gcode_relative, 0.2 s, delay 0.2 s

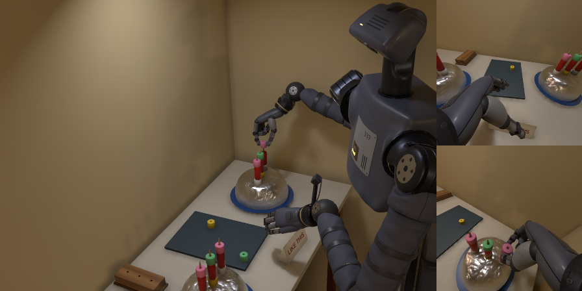R 271 -576 1007, 16 38 -91, 91 -40 0, 10, tips 15 29 124, 15 64 125, 7 44 68, -10 41 61, -22 40 56. L 271 -198 926, -14 -65 -75, -98 22 0, 96, tips 15 12 123, 21 -106 124, 4 -106 125, -13 -107 122, -28 -104 102. Camera 559 1065 1907, -6 -88 -48, -99 11 -7

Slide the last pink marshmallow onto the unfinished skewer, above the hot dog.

T1 G91 G1 X0.2 Y0.1 Z-1.1 A0.0 B0.0 C0.0 S0.0
